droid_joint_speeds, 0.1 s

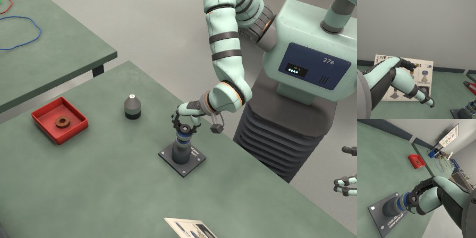R joints 142 48 -141 106 136 -91 172, 485 -259 154, 0 0 -100, 4 -100 0, 27, tips 12 19 104, 20 59 105, 5 58 105. L joints 70 52 -18 102 101 -77 90, 562 97 349, 0 -84 -55, -100 5 -8, 81, tips 13 10 103, 18 -89 104, 3 -89 105. Torso joints 223. Base. Camera 993 -79 806, -61 -25 -75, -46 88 8

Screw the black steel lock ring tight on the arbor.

[0.02, 0.23, 0.11, 0.30, -0.55, 0.16, -0.32, 0.63, -0.001, -0.013, 0.000, 0.001, 0.019, 0.002, -0.002, 0.019, 0.003, 0.00, 0.01, 0.00, 0.02, 0.00, 0.00, 0.01, 0.00, 0.000, 0.000, 0.000, 0.000, 0.000, 0.000, 0.000, 0.000, 0.000, 0.000, 0.000, 0.000, 0.00]
